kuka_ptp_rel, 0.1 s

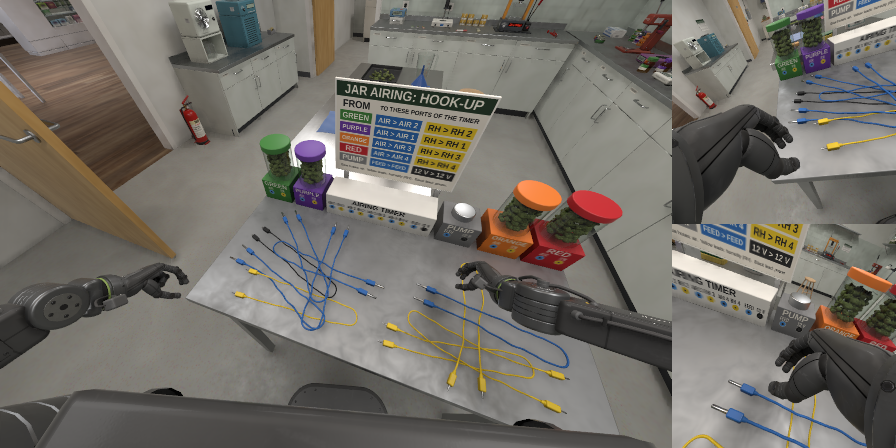R joints 87 85 -127 131 11 -45 119, 408 -298 119, 16 34 -93, 90 -43 0, 21, tips 13 23 105, 20 56 105, 5 56 105, -9 34 56, -18 33 50. L joints 102 118 -128 123 83 -29 14, 331 399 141, 4 -37 -93, -100 -9 -1, 21, tips 13 -22 105, 20 -56 106, 5 -56 105, -8 -34 56, -18 -33 50. Torso joints 839. Base. Head 4 50. Camera 128 6 655, 64 4 -77, 7 -100 0

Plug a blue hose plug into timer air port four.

R: PTP_REL {A1 -2.25, A2 -2.33, A3 0.20, A4 -1.75, A5 -2.63, A6 -0.24, A7 3.21}
R: GRIP(20.5)
L: PTP_REL {A1 -0.01, A2 0.04, A3 0.01, A4 0.00, A5 0.05, A6 0.00, A7 -0.07}
L: GRIP(21.3)
